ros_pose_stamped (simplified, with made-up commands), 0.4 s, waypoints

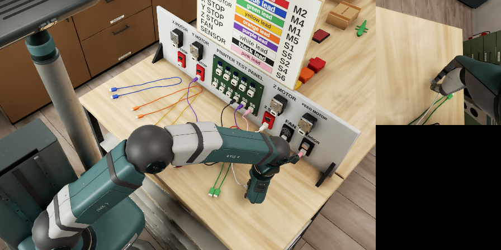R 269 505 48, -49 27 -83, 49 -70 -52, 0, tips 15 36 124, 16 58 126, 7 44 64. Base. Camera 503 21 1009, -45 42 -78, 69 72 -1
pose: {position: {x: 0.2691, y: 0.5047, z: 0.0478}, orientation: {x: -0.900, y: -0.321, z: 0.195, w: 0.219}}
gripper: {position: 0.0004}
thumb: {thumb_x: 0.0153, thumb_y: 0.0356, thumb_z: 0.1241}
index: {index_x: 0.0158, index_y: 0.0576, index_z: 0.1256}
middle: {middle_x: 0.0067, middle_y: 0.0444, middle_z: 0.0638}
base: {forward: 0.0000, left: 0.0000, turn_left: 0.000}

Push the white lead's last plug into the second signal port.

pose: {position: {x: 0.2633, y: 0.5017, z: 0.0512}, orientation: {x: -0.743, y: -0.592, z: 0.187, w: 0.251}}
gripper: {position: 0.0000}
thumb: {thumb_x: 0.0163, thumb_y: 0.0461, thumb_z: 0.1211}
index: {index_x: 0.0174, index_y: 0.0465, index_z: 0.1217}
middle: {middle_x: 0.0066, middle_y: 0.0443, middle_z: 0.0636}
base: {forward: 0.0001, left: 0.0000, turn_left: 0.000}
